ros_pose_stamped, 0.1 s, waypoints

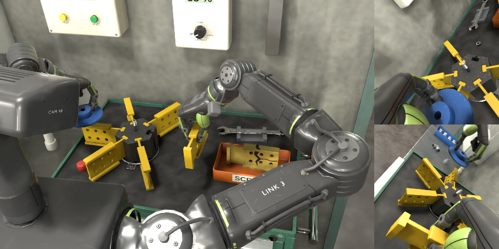R 431 -190 1117, 0 0 -100, 21 98 0, 0, tips 14 37 124, 23 51 126, 5 53 125, -11 43 55, -22 42 51. L 487 132 1138, 0 0 -100, -83 56 0, 39, tips 15 -20 124, 24 -74 125, 6 -74 125, -10 -43 56, -22 -42 51. Base. Camera -324 -349 1762, 77 18 -62, 18 -98 -6
right_pose: {position: {x: 0.4308, y: -0.1899, z: 1.1166}, orientation: {x: 0.105, y: 0.994, z: -0.001, w: 0.002}}
right_gripper: {position: 0.0003}
right_thumb: {thumb_x: 0.0142, thumb_y: 0.0368, thumb_z: 0.1240}
right_index: {index_x: 0.0230, index_y: 0.0513, index_z: 0.1257}
right_middle: {middle_x: 0.0054, middle_y: 0.0529, middle_z: 0.1249}
right_ring: {ring_x: -0.0105, ring_y: 0.0432, ring_z: 0.0555}
right_little: {little_x: -0.0221, little_y: 0.0417, little_z: 0.0507}
left_pose: {position: {x: 0.4867, y: 0.1315, z: 1.1375}, orientation: {x: -0.471, y: 0.882, z: -0.001, w: 0.000}}
left_gripper: {position: 0.0387}
left_thumb: {thumb_x: 0.0152, thumb_y: -0.0200, thumb_z: 0.1240}
left_index: {index_x: 0.0238, index_y: -0.0737, index_z: 0.1251}
left_middle: {middle_x: 0.0063, middle_y: -0.0738, middle_z: 0.1249}
left_ring: {ring_x: -0.0101, ring_y: -0.0428, ring_z: 0.0560}
left_little: {little_x: -0.0218, little_y: -0.0416, little_z: 0.0511}
base: {forward: 0.0000, left: 0.0000, turn_left: 0.000}

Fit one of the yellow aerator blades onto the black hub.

right_pose: {position: {x: 0.4496, y: -0.1707, z: 1.1171}, orientation: {x: 0.252, y: 0.968, z: 0.001, w: 0.004}}
right_gripper: {position: 0.0000}
right_thumb: {thumb_x: 0.0168, thumb_y: 0.0529, thumb_z: 0.1177}
right_index: {index_x: 0.0218, index_y: 0.0412, index_z: 0.1225}
right_middle: {middle_x: 0.0053, middle_y: 0.0471, middle_z: 0.1210}
right_ring: {ring_x: -0.0103, ring_y: 0.0427, ring_z: 0.0555}
right_little: {little_x: -0.0215, little_y: 0.0413, little_z: 0.0512}
left_pose: {position: {x: 0.4866, y: 0.1313, z: 1.1378}, orientation: {x: -0.471, y: 0.882, z: -0.001, w: 0.005}}
left_gripper: {position: 0.0250}
left_thumb: {thumb_x: 0.0165, thumb_y: -0.0392, thumb_z: 0.1199}
left_index: {index_x: 0.0225, index_y: -0.0636, index_z: 0.1231}
left_middle: {middle_x: 0.0069, middle_y: -0.0639, middle_z: 0.1221}
left_ring: {ring_x: -0.0102, ring_y: -0.0430, ring_z: 0.0559}
left_little: {little_x: -0.0209, little_y: -0.0403, little_z: 0.0524}
base: {forward: -0.0005, left: 0.0006, turn_left: 0.000}
